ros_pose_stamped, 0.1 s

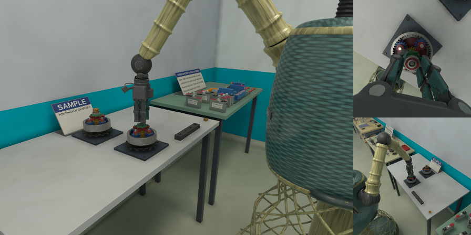R 693 -161 154, 1 -1 -100, -1 -100 1, 34. Base. Camera 385 744 483, 15 -93 -33, -98 -17 3
pose: {position: {x: 0.6931, y: -0.1610, z: 0.1538}, orientation: {x: 1.000, y: -0.003, z: 0.007, w: 0.003}}
gripper: {position: 0.0336}
base: {forward: 0.0000, left: 0.0000, turn_left: 0.000}

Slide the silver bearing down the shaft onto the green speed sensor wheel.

pose: {position: {x: 0.6932, y: -0.1612, z: 0.1475}, orientation: {x: 1.000, y: -0.003, z: 0.007, w: 0.003}}
gripper: {position: 0.0003}
